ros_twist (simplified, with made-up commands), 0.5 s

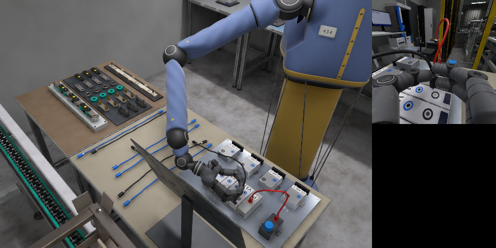R 742 -256 110, 14 98 -16, 99 -15 -4, 1, tips 0 -14 159, 15 5 161, -15 13 161. Base. Camera 1529 -247 1087, -73 -23 -65, -31 95 2

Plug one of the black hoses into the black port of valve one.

twist: {linear: {x: 0.010, y: -0.005, z: -0.007}, angular: {x: 0.04, y: -0.04, z: 0.00}}
gripper: {position: 0.000}
thumb: {thumb_x: 0.000, thumb_y: 0.000, thumb_z: 0.000}
index: {index_x: 0.000, index_y: 0.000, index_z: 0.000}
middle: {middle_x: 0.000, middle_y: 0.000, middle_z: 0.000}
cmd_vel: {linear: {x: 0.000, y: 0.000}, angular: {z: 0.000}}
